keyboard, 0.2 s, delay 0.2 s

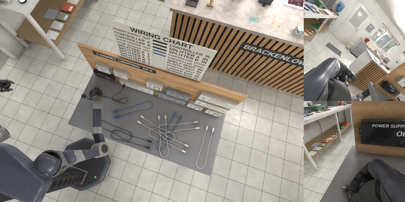R -476 1388 527, -60 77 22, 34 0 94, 5, tips 15 32 124, 16 60 125, 6 44 74, -10 40 66, -21 39 59. L -994 1223 514, 99 14 0, 0 0 -100, 18, tips 15 -24 124, 15 -70 126, 6 -43 75, -10 -40 66, -22 -39 59. Base. Camera 1402, 0 95 31, 100 0 0

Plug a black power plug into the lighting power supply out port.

R> x5 middle 0 0 -3 ring 0 0 -2 little 0 1 -1 L> x1
